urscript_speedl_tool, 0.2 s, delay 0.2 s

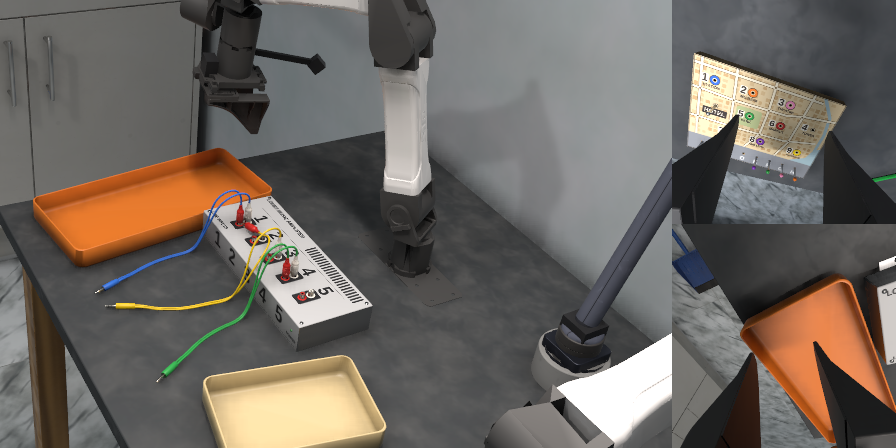R -46 749 1381, -9 99 5, 35 8 -93, 50. L 251 769 521, -3 100 3, 59 4 -81, 75. Camera 1680, 7 56 83, 99 -13 0

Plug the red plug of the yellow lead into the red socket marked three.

speedl(in_tool([0.006, 0.118, -0.035, 0.23, -0.18, 0.65]), a=5) # right
rq_move(129) # right
speedl(in_tool([0.000, 0.000, 0.000, 0.00, 0.00, 0.00]), a=5) # left
rq_move(0) # left
